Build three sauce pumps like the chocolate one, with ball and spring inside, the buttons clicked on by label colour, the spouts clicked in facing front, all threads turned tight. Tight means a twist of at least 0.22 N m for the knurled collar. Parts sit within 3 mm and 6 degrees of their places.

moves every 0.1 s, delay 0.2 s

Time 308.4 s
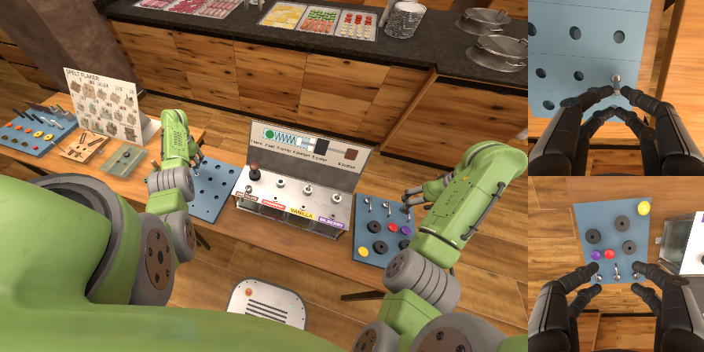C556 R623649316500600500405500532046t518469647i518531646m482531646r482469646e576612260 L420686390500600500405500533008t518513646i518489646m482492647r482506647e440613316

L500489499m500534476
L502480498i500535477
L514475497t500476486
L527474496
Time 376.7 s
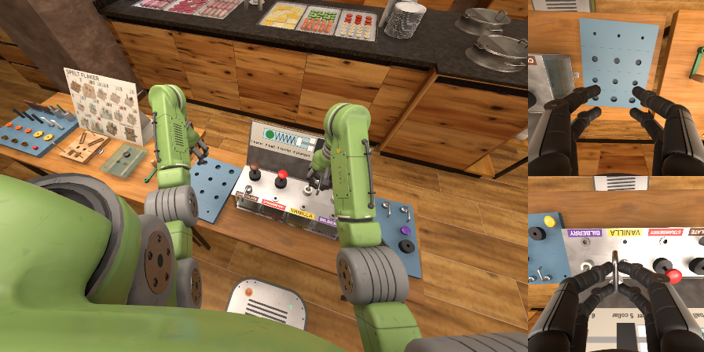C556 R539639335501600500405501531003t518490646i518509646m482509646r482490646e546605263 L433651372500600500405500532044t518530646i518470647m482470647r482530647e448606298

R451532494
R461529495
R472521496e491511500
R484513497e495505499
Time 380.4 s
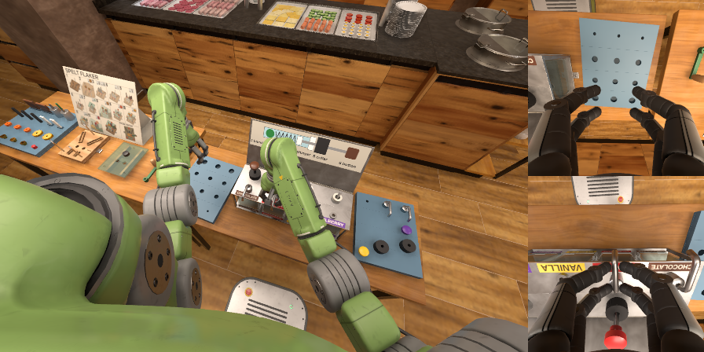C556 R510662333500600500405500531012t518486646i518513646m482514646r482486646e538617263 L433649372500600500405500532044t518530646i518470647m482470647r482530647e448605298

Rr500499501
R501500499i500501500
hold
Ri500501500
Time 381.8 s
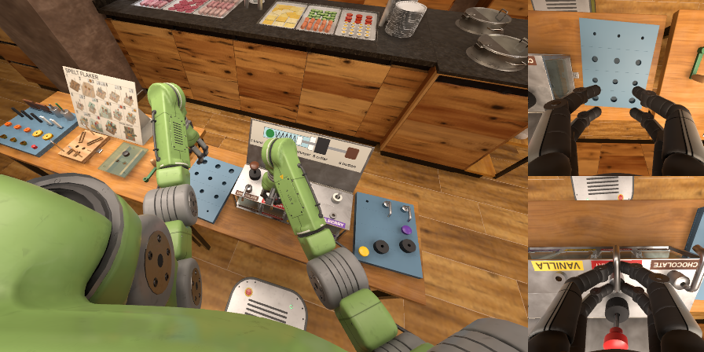C556 R510663334500600500405500531000t518494647i518508647m482515647r482488646e538617264 L433649372500600500405500532044t518530646i518470647m482470647r482530647e448605298

R501500499t500507497i500492496m500490497r500509497
R501504499t500506497i500492496m500492497r500508497
R501507498t500506497i500491496m500491497r500509497
R501511498t500507496i500490495m500490496r500510496
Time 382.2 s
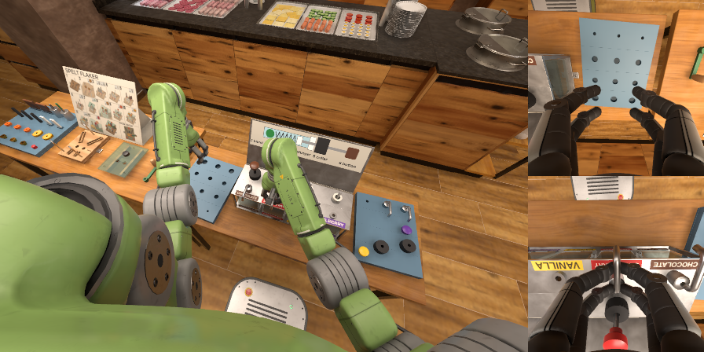C556 R510663334500600500405500531000t518496646i518505646m482511646r482491645e538617264 L433649372500600500405500532044t518530646i518470647m482470647r482530647e448605298

R501515498t500508496i500489494m500488495r500512495
R501517498t500508496i500488494m500487495r500513495
R502517498t500508496i500488494m500486495r500514495
R502517499t500511495i500486493m500485495r500516495
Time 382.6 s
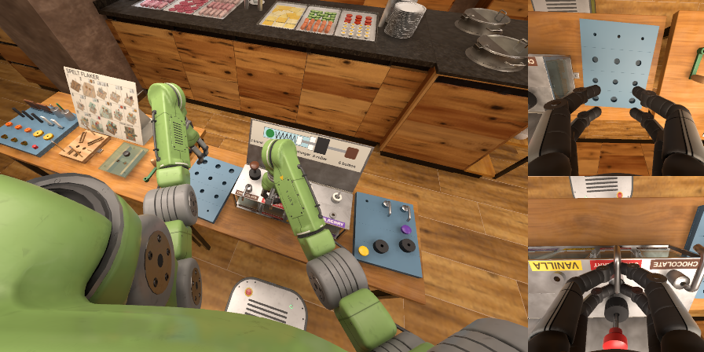C556 R510664336500600502405499531000t518496646i518504645m482511644r482490644e538619265 L433649372500600500405500532044t518530646i518470647m482470647r482530647e448605299

Rt500512494i500485492m500484494r500517494
Ri500484492m500483494r500518494
Rt500514493i500482491m500482493r500519493
R502516498t500515492i500481490m500481493r500520492
R502512498t500516491i500479488m500480491r500522491
R502507498t500517491i500478488m500479491
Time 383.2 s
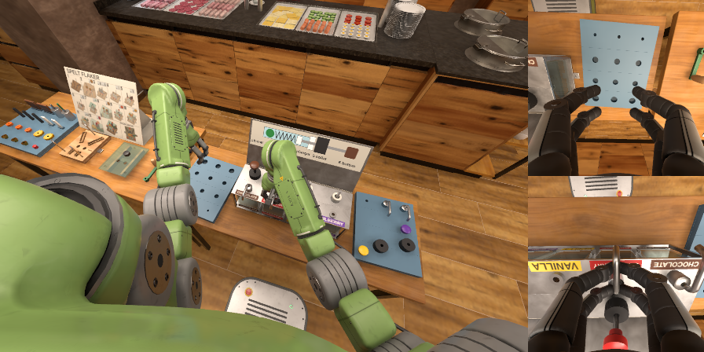C556 R510664336500600503405499531000t518495647i518505645m482510644r482490644e538619265 L433649372500600500405500532044t518530646i518470647m482470647r482530647e448605300

R501502498
R501498498
R501496498r500522490
R501495498t500513493i500483491m500482492r500519492
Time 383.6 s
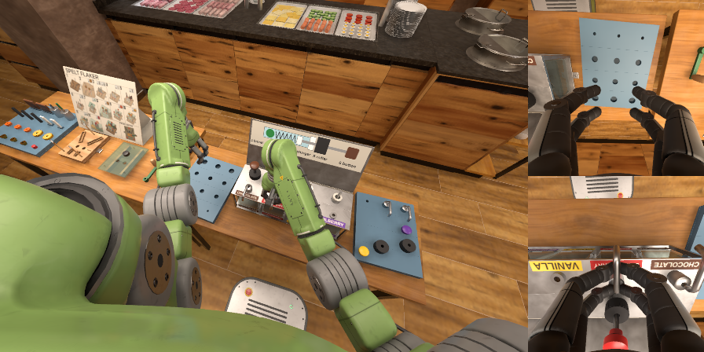C556 R510664334500600501405500531000t518496646i518504645m482510645r482491645e538618263 L433650372500600500405500532044t518530646i518470647m482470647r482530647e448605298

Rt500514492i500481489m500479490r500520490
Ri500480488m500478489r500521489
hold
hold
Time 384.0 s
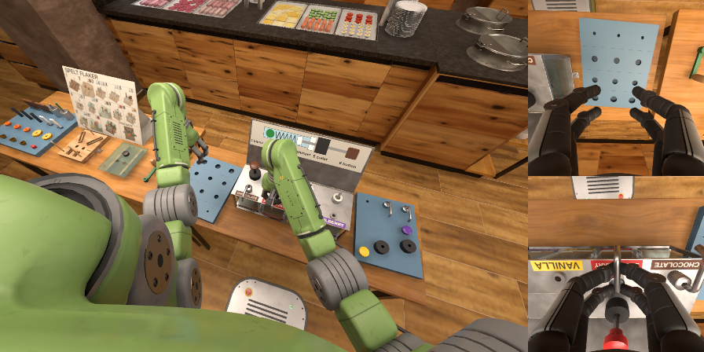C556 R510664334500600501405500531000t518498646i518503645m482511645r482492645e538618263 L433649371500600500405500532044t518530646i518470647m482470647r482530647e448605297

Rt500507496i500490494m500488495r500511495
Rt500500501i500499500m500499500r500501500
Rt500499500i500501500m500501500r500499500
Rt500499500i500501500m500501500r500499500
Rt500499499i500501499m500501500r500499500
R501496499t500498499i500500499m500502500r500498500
R501487499499499500500t500488499i500508499m500510500r500491500
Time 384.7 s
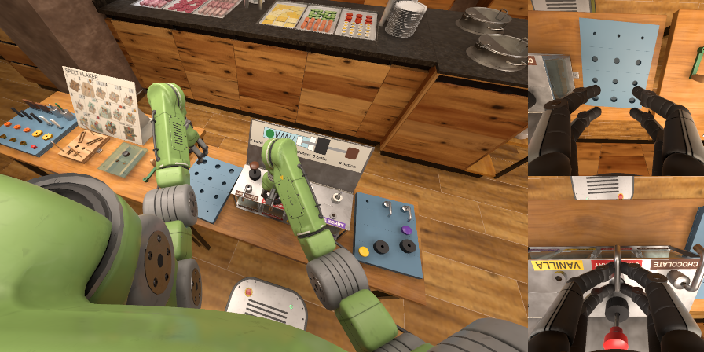C556 R510663334500600501405500531000t518495647i518508647m482513646r482490646e538617263 L433649371500600500405500532044t518530646i518470647m482470647r482530647e448605297

R501475498500497500500t500480498i500515498m500515500r500485500
R505468498500491500500t500474498i500520497m500519501r500481501
R513470496499484500500t500485500i500517500r500485501
R530481494499478500500t500495501i500509501m500507500r500492500
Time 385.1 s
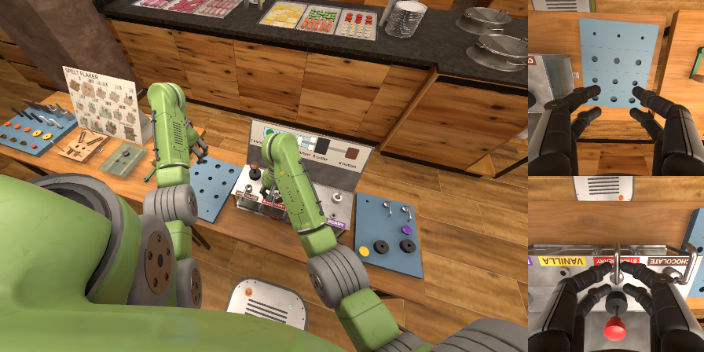C556 R510655334500600501404500527023t518479646i518518646m482523646r482480646e538612264 L433650371500600500405500532044t518530646i518470647m482470647r482530647e448605298

R548494493500475500500i500502501m500501500r500498500
R559499492500472500500m500498500
R564500491500470499500m500497500
R566501490500469499500
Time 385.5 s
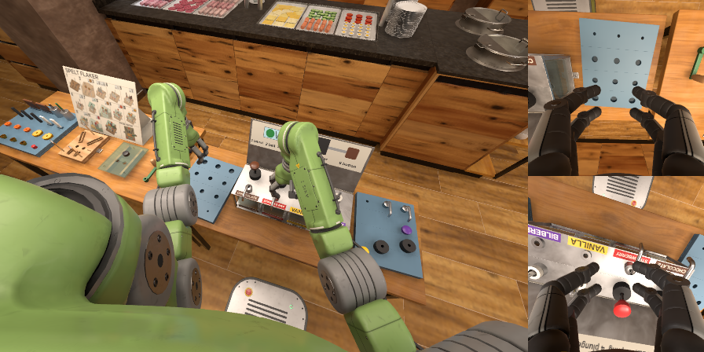C556 R526648332499600501400499494045t518470646i518531646m482533646r482469646e545607259 L433649372500600500405500532044t518530646i518470647m482470647r482530647e448605298

R566501490499469499500
R565501490499469499500
R565502490500468499500
R564508487500467499500
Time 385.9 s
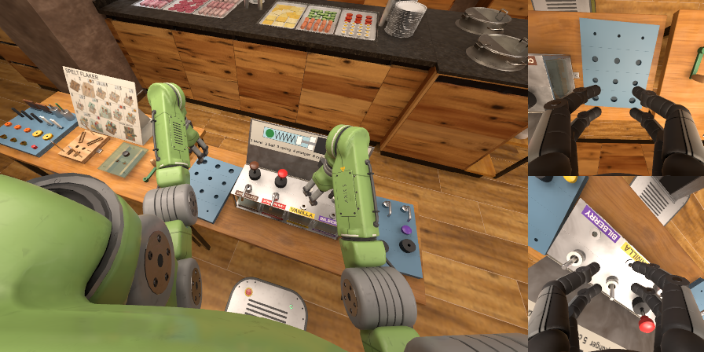C556 R554648329499600500414499449044t518470646i518530646m482530647r482470646e552605254 L433649372500600500405500532044t518530646i518470647m482470647r482530647e448605298

R562516482500467499500
R556526477500467499500
R549534472500467499500
R543540469501467499500
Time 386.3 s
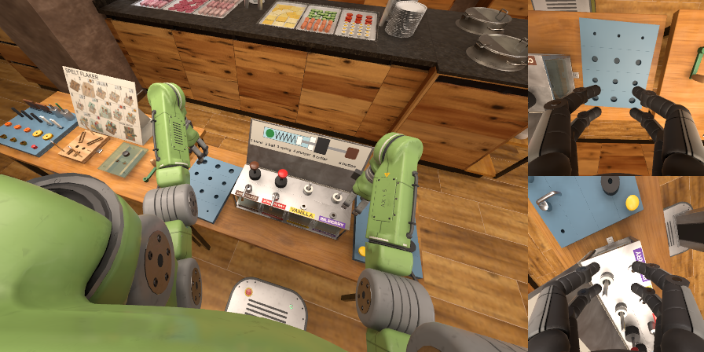C556 R581653322499600500449499414044t518470646i518530646m482530647r482470646e558607250 L433649372500600500405500532044t518530646i518470647m482470647r482530647e448605298

R539544468501468499500
R536545468500470499500
R534544469500471499500
R528536475500475499500
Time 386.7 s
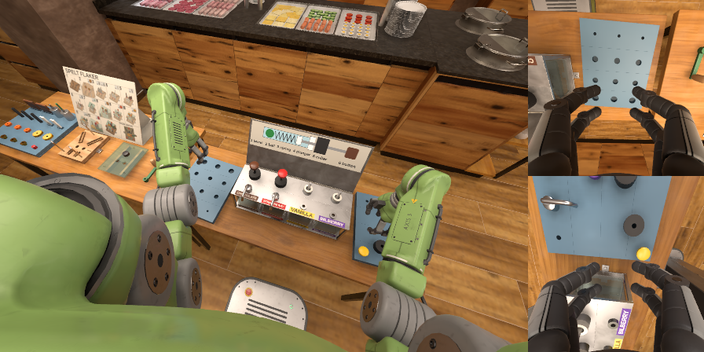C556 R600671309499600500495500400044t518470646i518530646m482530647r482470646e559612244 L433649372500600500405500532044t518530646i518470647m482470647r482530647e448605298

R522527481501481499500
R513517488501489499500
R506508494500495499500
R502502497500498499500
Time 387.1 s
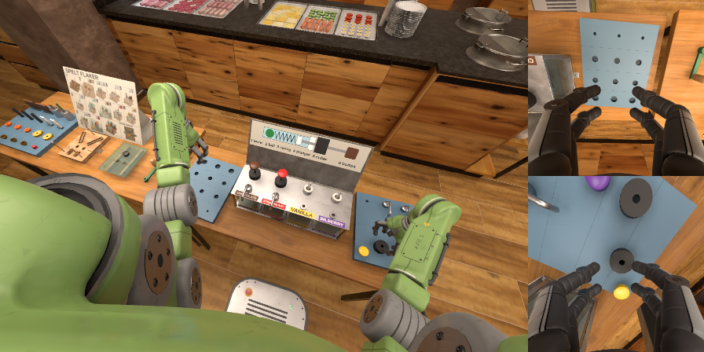C556 R611685300499600500528501404044t518470646i518530646m482530647r482470646e560616242 L433649372500600500405500532044t518530646i518470647m482470647r482530647e447605298

hold
hold
hold
hold
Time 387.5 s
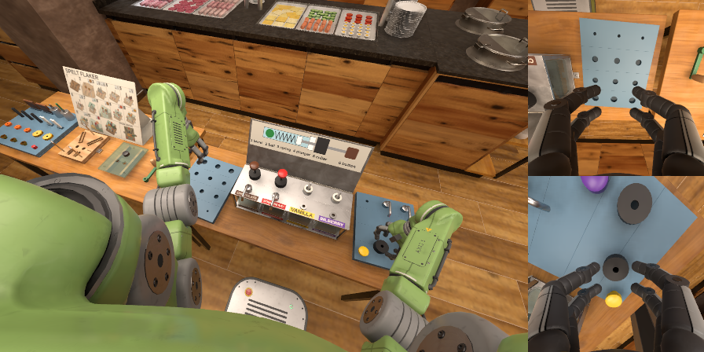C556 R612686299500600500531500405044t518470646i518530646m482530647r482470646e560616242 L433649372500600500405500532044t518530646i518470647m482470647r482530647e448605298

hold
hold
R499500500
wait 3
R500507499
R500515498
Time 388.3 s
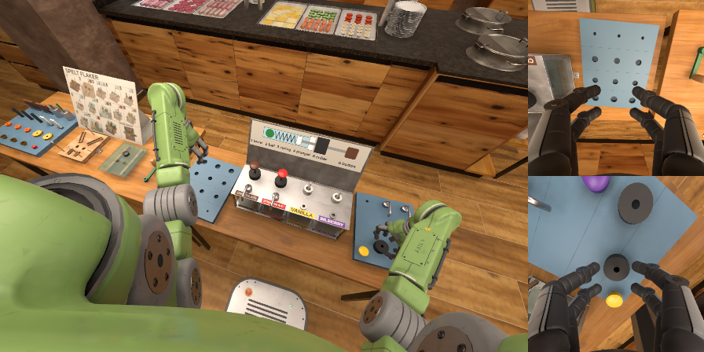C556 R612686299500600500531500405044t518470646i518530646m482530647r482470646e560616242 L433649372500600500405500532044t518530646i518470647m482470647r482530647e448605298

R500517498
R500515499
R500511499
R500506499
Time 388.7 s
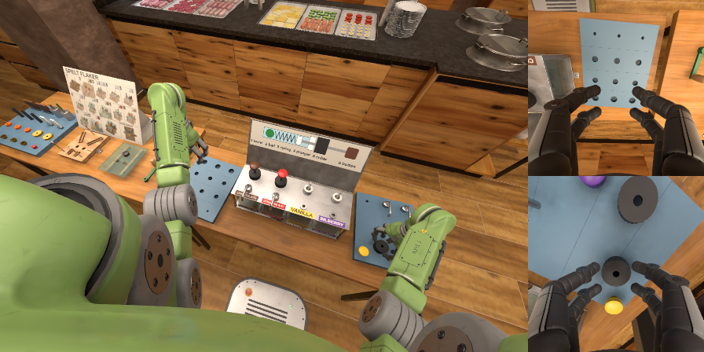C556 R612692299500600500531500405044t518470646i518530646m482530646r482470646e561618242 L433649372500600500405500532044t518530646i518470647m482470647r482530647e448605298

R500502499
hold
hold
Rt500505500i500495500m500495500r500505500
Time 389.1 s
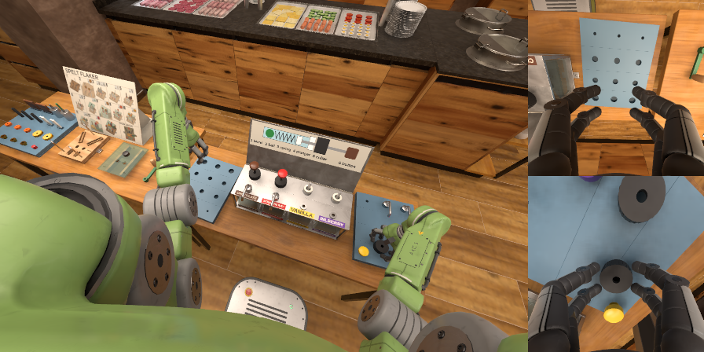C556 R612695299500600500531500405044t518470646i518530646m482530647r482470646e561619242 L433649372500600500405500532044t518530646i518470647m482470647r482530647e448605298

R499500498500499500500t500510500i500489500m500489500r500511500
Rt500511500i500488500m500488500r500512500
R500500499500500500500t500503500i500494499m500494499r500506499
Rt500508497i500487495m500486495r500513495
Rt500515494i500478491m500477491r500521491
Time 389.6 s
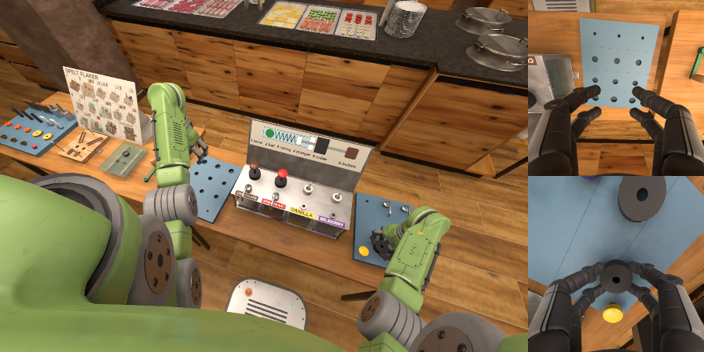C556 R612695299500600500532500405031t518477647i518524647m482524647r482477647e561619242 L433649372500600500405500532044t518530646i518470647m482470647r482530647e448605298

Rt500516494i500478491m500477491r500523491
R500497500t500515494
R497489502500498500500
R492479506500493500500
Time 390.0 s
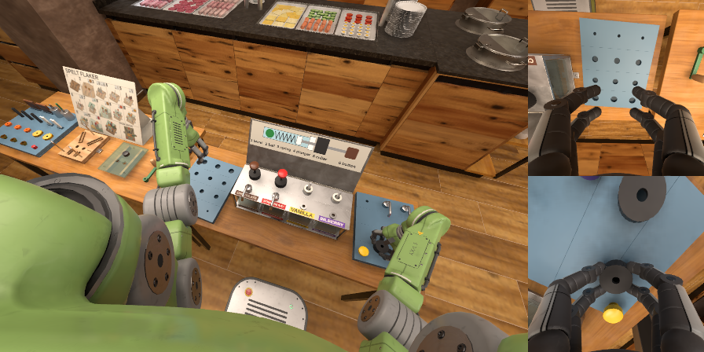C556 R612695299500600500532500405028t519478646i518522646m482522646r482478646e561619242 L433649372500600500405500532044t518530646i518470647m482470647r482530647e448605298

R482469515500484500500
R472461524500476500500e496495505 Le500499501
R467456529500472500500
R465455530500470500500
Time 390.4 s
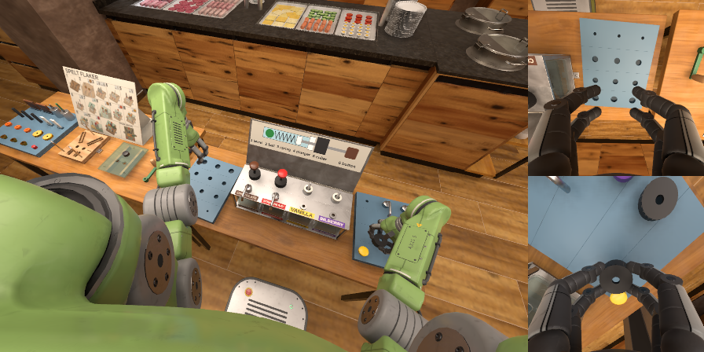C556 R604682306500600500552500415028t519478646i518522646m482522646r482478646e559616243 L433649372500600500405500532044t518530646i518470647m482470647r482530647e448604298

R465454531500469501500
R465455530500470501500
R464455528500470501500
R461457526500469501500
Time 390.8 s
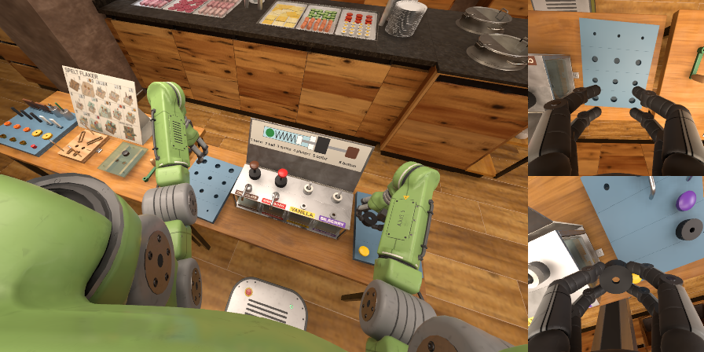C556 R589662319501600500584499446028t519478646i518522646m482522646r482478646e558607248 L433649372500600500405500532044t518530646i518470647m482470647r482530647e448604298

R454466523500469501500
R447478521500469501500
R442491519500469501500
R443500518500471500500
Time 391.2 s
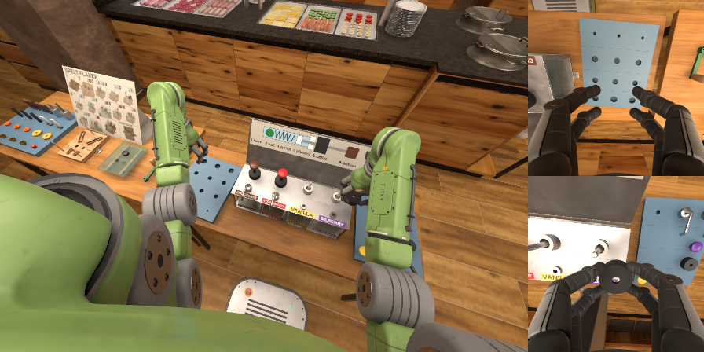C556 R569647330500600500600500491028t519478646i518522646m482522646r482478646e555604256 L433649372500600500405500532044t518530646i518470647m482470647r482530647e448604298

R453503515500476500500
R465503512500482501500
R479502507501489501500
R490501502501495501500
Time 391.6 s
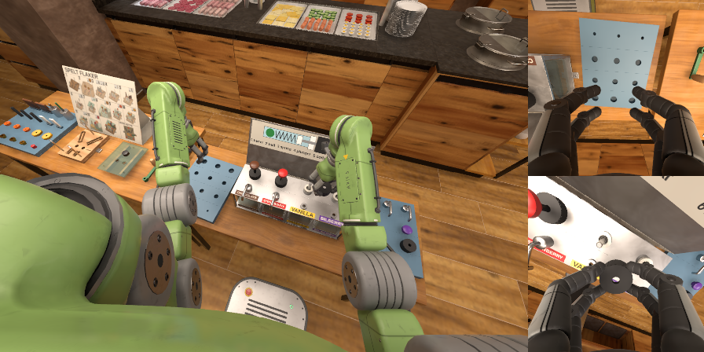C556 R548648337501600499596499528028t519478646i518522646m482522646r482478646e550602262 L433649372500600500405500532044t518530646i518470647m482470647r482530647e448604298

hold
hold
hold
hold
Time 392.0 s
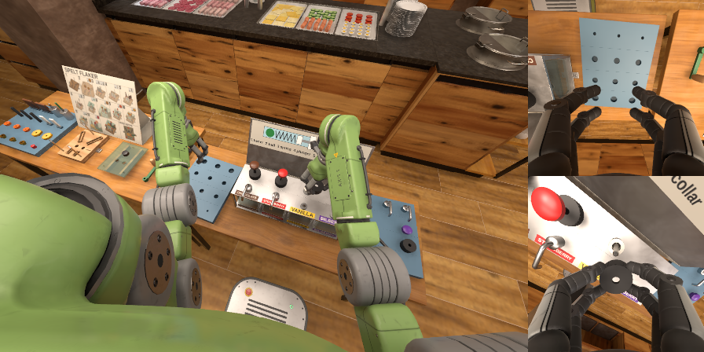C556 R545648338500600500595500532028t519478646i518522646m482522646r482478646e549602263 L433649372500600500405500532044t518530646i518470647m482470647r482530647e448604298

hold
hold
hold
R501499499
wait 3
R498500507
R495502514
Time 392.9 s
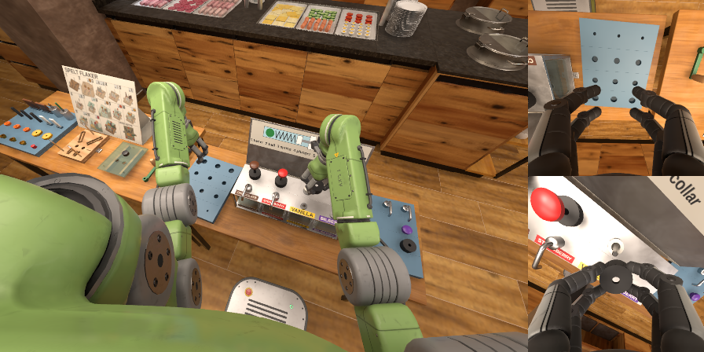C556 R545648338500600500595500532028t519478646i518522646m482522646r482478646e549602263 L433649372500600500405500532044t518530646i518470647m482470647r482530647e448604298

R494506516
R495510513
R498511506
R500509500
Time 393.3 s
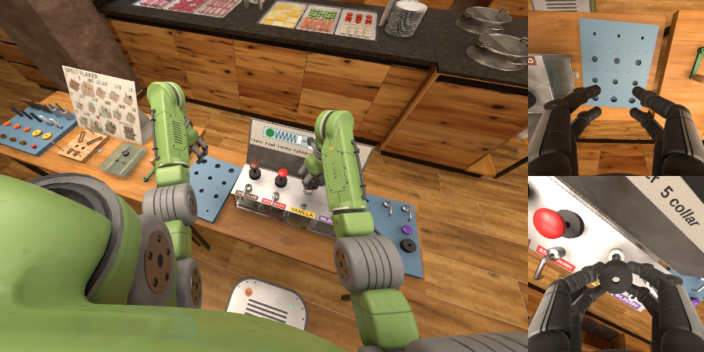C556 R543651345500600499595500532028t519478646i518522646m482522646r482478646e548603269 L433649372500600500405500532044t518530646i518470647m482470647r482530647e448604298

R501508498
R501507498
R501506499
R501505499
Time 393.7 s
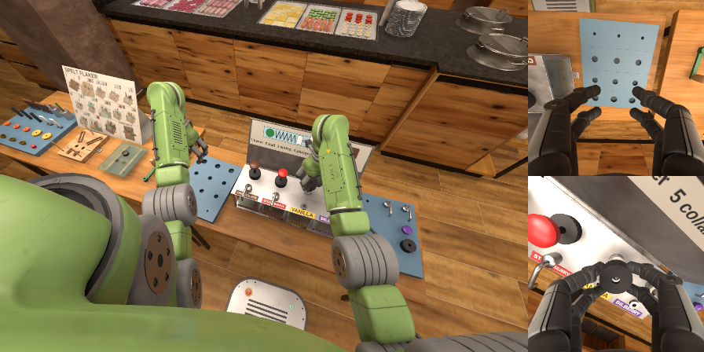C556 R543655345500600500595500532028t519478646i518522646m482522646r482478646e548605269 L433649372500600500405500532044t518530646i518470647m482470647r482530647e448604298

hold
hold
hold
hold
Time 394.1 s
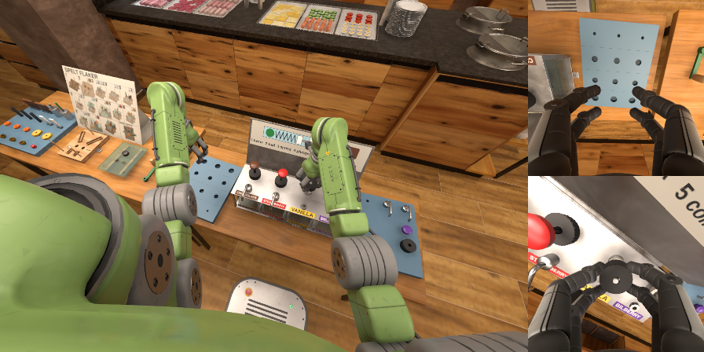C556 R543657345500600500595500532028t519478646i518522646m482522646r482478646e548606269 L433649371500600500405500532044t518530646i518470647m482470647r482530647e448604298

hold
R500506500
R500512501500499500500i501479492m501478491r501522491
R501512501500493500500i501479492m501478491r501522491
R501509500500487500500i501479492m501478491r501522491
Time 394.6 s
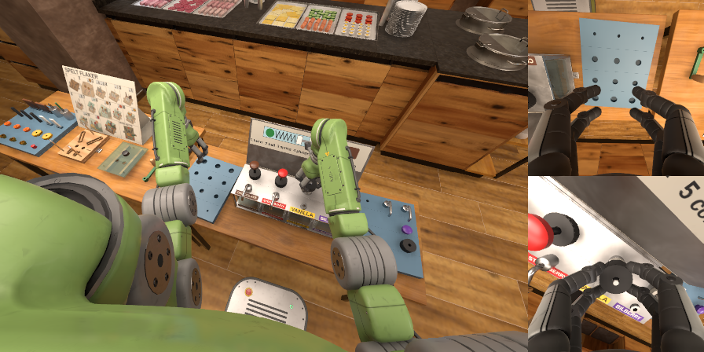C556 R543659346500600500595500533028t519478646i518522646m482522646r482478646e548607269 L433649372500600500405500532044t518530646i518470647m482470647r482530647e448604298

R501508499501484500500i501479492m501478491r501521492
R501508498501484500500i501479492m501478491r501521492
R501506498500490501500i501479492m501478491r501521492
R501505499500496500500i501479492m501478491r501521492
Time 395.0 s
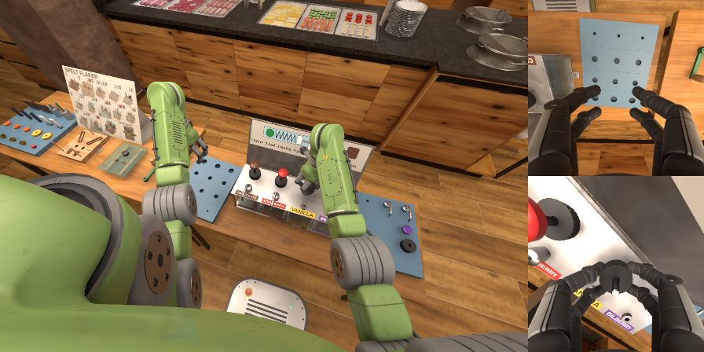C556 R543663346500600500585499552028t519478646i518522646m482522646r482478646e548608269 L433649372500600500405500532044t518530646i518470647m482470647r482530647e448604298

Ri501479492m501478491r501521492
Ri501479492m501479491r501522491
Ri501479492m501479492r501522492
Ri502479492m501479491r501522491
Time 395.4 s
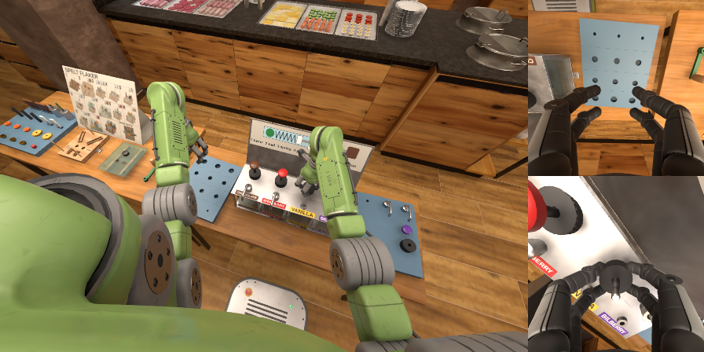C556 R543665346500600500583500555028t519478646i518522646m482522646r482478646e548609269 L433649372500600500405500532044t518530646i518470647m482470647r482530647e448604298

R500500499500503500500i502479492m502479492r502522492
R500500499500517500500i502479492m502479492r502522492
R501500499500534500500i502479492m502478491r502521492
R501500499500546500500i502479492m502478491r502521492
R500500499500553500500t499515494i502479492m502479491r502521492
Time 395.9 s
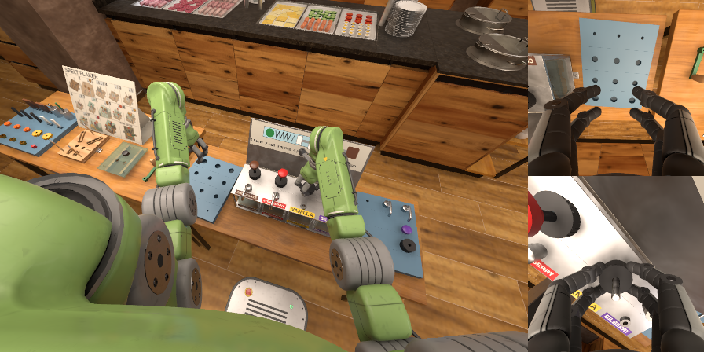C556 R543665346500600500592500540028t519478646i518522646m482522646r482478646e548610269 L433649372500600500405500532044t518530646i518470647m482470647r482530647e448604298

R500500499500555500500i502479492m502478491r502521492
R501500499500555500500i502479492m502478491r502521492
R501500499500555500500i502479492m502478491r502521492
R501500499500555500500i502479492m502478491r502521492
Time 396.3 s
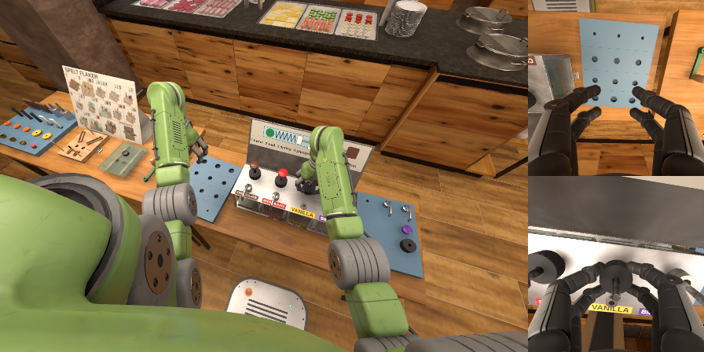C556 R543665346500600500593500462028t518478646i518522646m482522646r482478646e548614270 L433649372500600500405500532044t518530646i518470647m482470647r482530647e448604298

R500500499500555500500i502479492m502478491r502521492
R501500499500556500500i502479492m502478492r502521492
R501500499500555500500i502479492m502478492r502521492
R501500499500555500500i502479492m502478491r502521492e500503502
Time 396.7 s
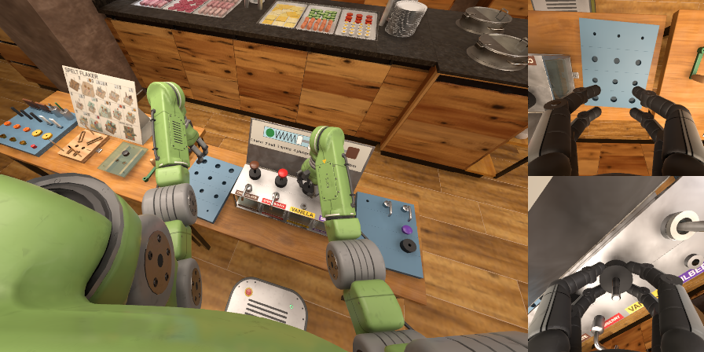C556 R543665346500600500534500406028t518478645i518522646m482522646r482478646e548618270 L433649372500600500405500532044t518530646i518470647m482470647r482530647e448604298

R500500499500555500500i502479492m502478491r502521492
R500500499500555500500i502479492m502478491r502521492
R501500499500555500500i502479492m502478491r502521492
R501500499500555500500i502479492m502478492r502521492
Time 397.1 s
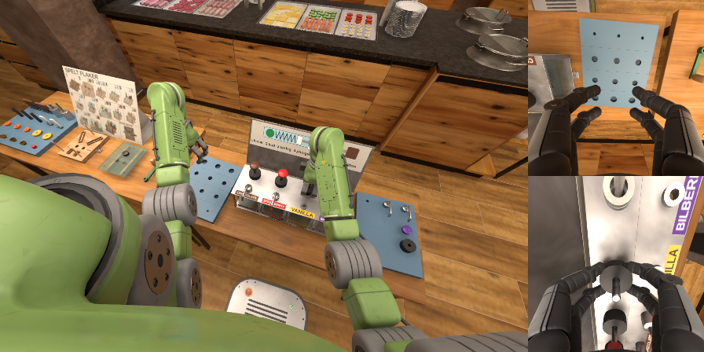C556 R543665346500600500453500412028t518478645i518522646m482522646r482478646e548620271 L433649372500600500405500532044t518530646i518470647m482470647r482530647e448604298

R501500499500555500500i502479492m502478492r502521492
R501500499500556501500i502479492m502478492r502521492
R501500499500556501500i502479492m502478492r502521492
R501500499500555500500i502479492m502478491r502521492
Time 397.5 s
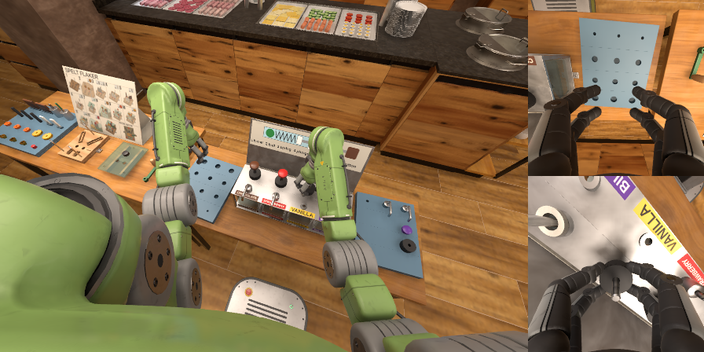C556 R543665346500600500403500476028t518478645i518522646m482522646r482478646e548624272 L433649372500600500405500532044t518530646i518470647m482470647r482530647e448604298

R500500499500554500500i502479492m502478491r502521492
R500500499500555500500i502479492m502478491r502521492
R501500499500555500500i502479492m502478492r502521492
R501500499500555500500i502479492m502478492r502521492e500502502
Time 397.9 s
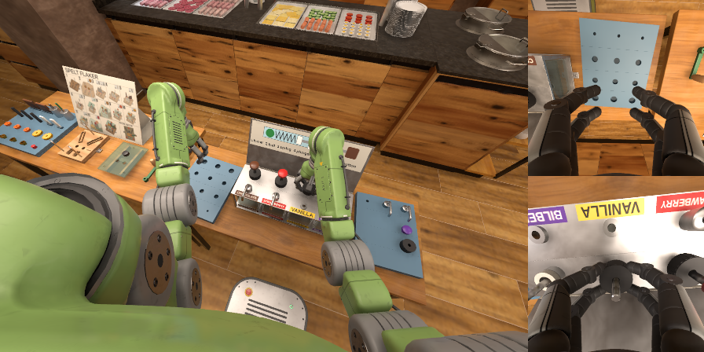C556 R543665346500600500418500557028t518478645i518522646m482522646r482478646e548627273 L433649372500600500405500532044t518530646i518470647m482470647r482530647e448604298

R501500499500556500500i502479492m502478492r502521492
R501500499501555500500i502479492m502478491r502521492e500501502
R501500499501555500500i502479492m502478491r502521492e500500501
R501500499501554501500i502479492m502479491r502521492
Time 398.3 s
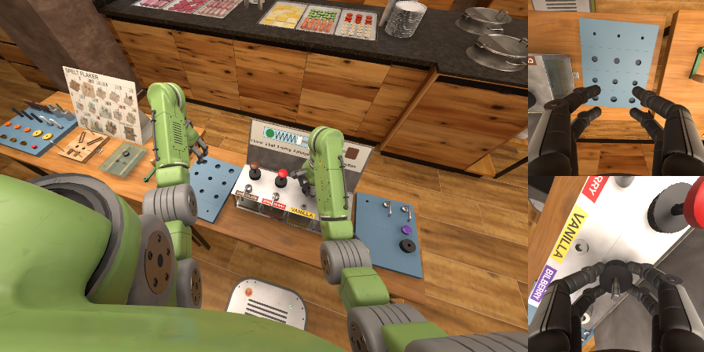C556 R543666346500600500488500599028t518478645i518522646m482522646r482478646e548628273 L433649372500600500405500532044t518530646i518470647m482470647r482530647e448604298

R501500499500552501500i502479492m502478491r502521492
R501500499500547500500i502479492m502478492r502521492
R500499499500532500500i502479492m502479492r502521492
R500499499500517500500i502479493m502479492r502521492
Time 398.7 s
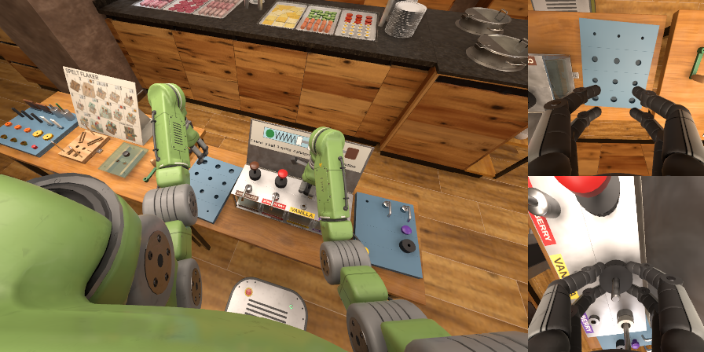C556 R543666346500600500562500578028t518478645i518522646m482522646r482478646e548630274 L433650372500600500405500532044t518530646i518470647m482470647r482530647e448605298

R501499499500508500500i502479492m502478492r502521492
Ri502479492m502478492r502521492
Ri502479492m502479492r502521492
Ri502479492m502478492r502521492
